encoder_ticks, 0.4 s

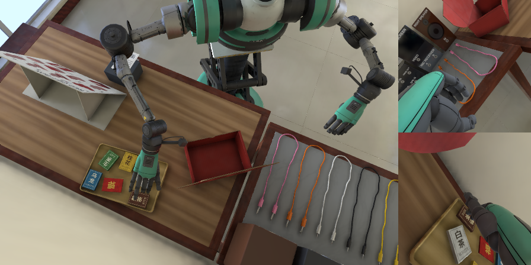R joints 46 85 -44 106 44 -57 48, 534 -491 54, 2 -21 -98, 95 -31 9, 0, tips 56 104 74, 22 112 122, 4 109 125, -18 145 97, -40 123 85. L joints 25 59 -5 120 80 -73 -24, 481 240 109, 12 -2 -99, -58 81 -9, 35, tips 15 -22 124, 21 -72 125, 4 -72 125, -12 -72 121, -27 -74 109. Torso joints 184. Base. Camera 720 -365 975, -32 9 -94, 19 98 3
2568,3014,1546,3248,2554,1394,2597,0,56,104,74,22,112,122,4,109,125,-18,145,97,-40,123,85,2334,2718,1996,3418,2958,1217,1771,35,15,-22,124,21,-72,125,4,-72,125,-12,-72,121,-27,-74,109,184,0,0,2048

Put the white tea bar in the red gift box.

2669,2969,1497,3210,2550,1265,2732,0,56,104,75,22,112,122,4,109,125,-18,145,98,-40,123,85,2334,2718,1996,3418,2958,1217,1771,35,16,-22,125,22,-72,126,4,-71,125,-12,-72,122,-27,-74,109,184,0,0,2048
